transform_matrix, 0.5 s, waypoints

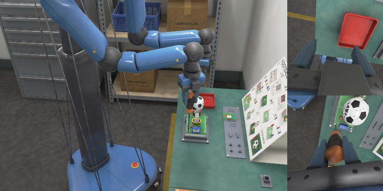R 491 108 214, 0 0 -100, 47 88 0, 33. L 342 408 114, 0 0 -100, 59 -81 0, 82. Base. Camera 1123 -775 1045, -57 56 -60, 72 70 -3
right matrix: -0.882 0.471 -0.001 0.491 0.471 0.882 -0.001 0.108 0.001 -0.001 -1.000 0.214; gripper: 0.033
left matrix: 0.807 0.591 0.000 0.342 0.591 -0.807 0.004 0.408 0.002 -0.003 -1.000 0.114; gripper: 0.082
base: 0.000 0.000 0.000

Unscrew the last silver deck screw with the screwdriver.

right matrix: 0.072 0.997 -0.003 0.490 0.997 -0.072 -0.001 0.110 -0.001 -0.003 -1.000 0.214; gripper: 0.000
left matrix: 0.807 0.591 0.000 0.342 0.591 -0.807 0.004 0.409 0.002 -0.003 -1.000 0.114
